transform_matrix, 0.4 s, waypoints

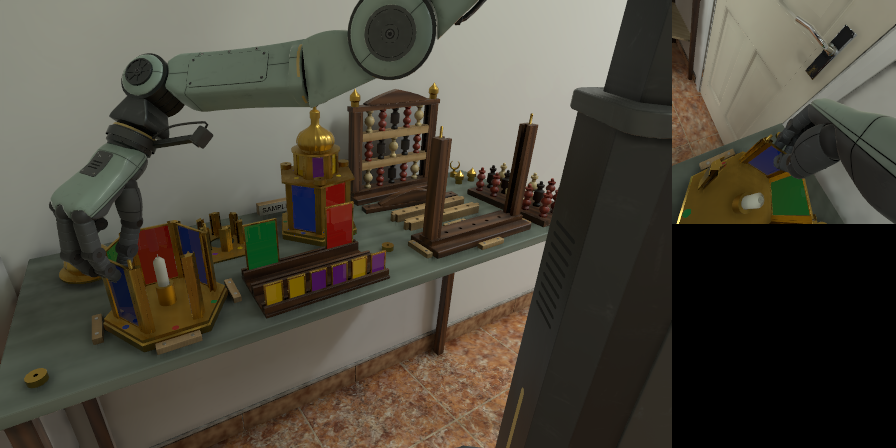R -8 659 124, -2 4 -100, -92 39 4, 2, tips 19 45 149, 30 67 150, 8 67 150, -13 52 67. Base. Camera -457 284 423, 89 12 -43, 13 -99 -1
matrix: -0.392 -0.919 -0.025 -0.008 -0.919 0.391 0.037 0.659 -0.024 0.037 -0.999 0.124; gripper: 0.002; thumb: 0.019 0.045 0.149; index: 0.030 0.067 0.150; middle: 0.008 0.067 0.150; ring: -0.013 0.052 0.067
base: 0.000 0.000 0.000

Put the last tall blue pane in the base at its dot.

matrix: -0.448 -0.894 -0.022 -0.005 -0.894 0.447 0.037 0.656 -0.024 0.037 -0.999 0.154; gripper: 0.010; thumb: 0.019 0.040 0.149; index: 0.030 0.072 0.150; middle: 0.008 0.072 0.150; ring: -0.013 0.051 0.070
